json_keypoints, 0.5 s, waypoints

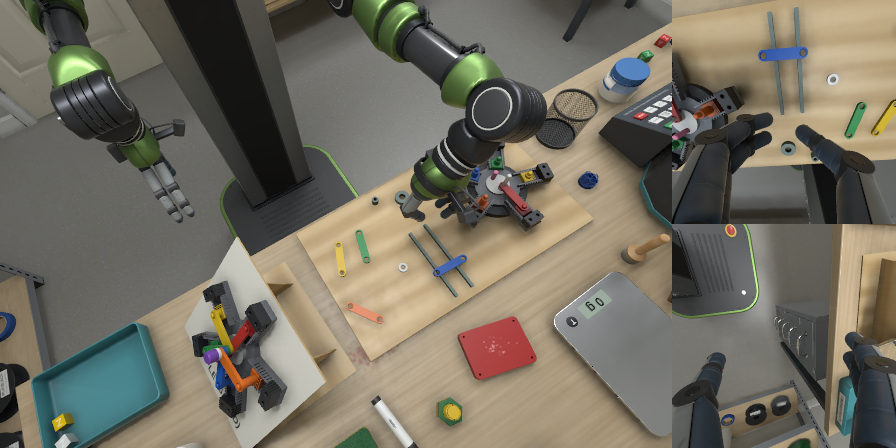R 191 -221 104, 29 0 -96, 96 0 29, 126, tips 0 -75 146, 12 74 147, -12 74 147. L 490 168 102, 1 4 -100, -20 -98 -4, 25, tips 0 21 146, 12 -20 146, -12 -20 147. Base. Camera 685 -86 697, -40 15 -90, 50 86 -8
{"right": {"points": [156.1, -221.1, 218.4, 121.5, -221.0, 82.2, 261.2, -221.1, 125.1], "thumb": [0.0, -74.9, 145.6], "index": [11.5, 73.7, 146.7], "middle": [-11.5, 73.7, 146.7]}, "left": {"points": [488.3, 163.1, 222.2, 485.5, 146.2, 101.3, 494.5, 189.9, 103.2], "thumb": [0.0, 21.4, 145.6], "index": [11.5, -20.4, 146.4], "middle": [-11.5, -20.4, 146.7]}, "base": [0.0, 0.0, 0.000]}

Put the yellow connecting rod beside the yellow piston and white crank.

{"right": {"points": [155.9, -221.4, 218.3, 121.5, -221.3, 82.1, 261.1, -221.4, 125.1], "index": [11.5, 73.6, 146.8], "middle": [-11.5, 73.6, 146.8]}, "left": {"points": [448.7, -12.2, 177.3, 442.0, -27.1, 56.3, 459.7, 13.9, 58.6], "thumb": [0.0, 21.5, 145.5], "index": [11.5, -20.5, 146.4], "middle": [-11.5, -20.5, 146.6]}, "base": [-0.1, 0.2, 0.000]}
